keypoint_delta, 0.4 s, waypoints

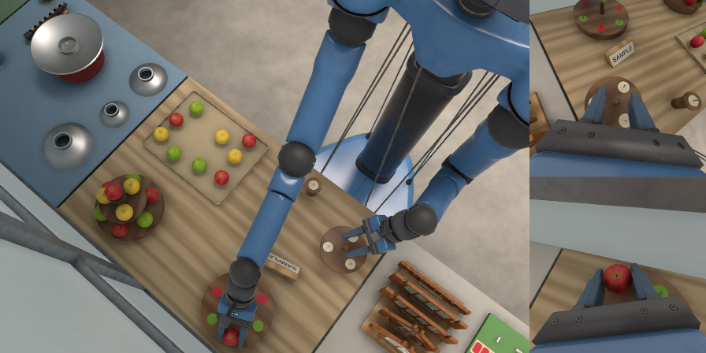R -93 1302 -6, -19 69 -70, -97 0 26, 47. L 235 1240 236, -67 73 -14, -21 0 98, 40. Base. Camera 1373, 0 94 33, 100 0 0

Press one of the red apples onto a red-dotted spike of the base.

R502528503494499501506499497 L500500500
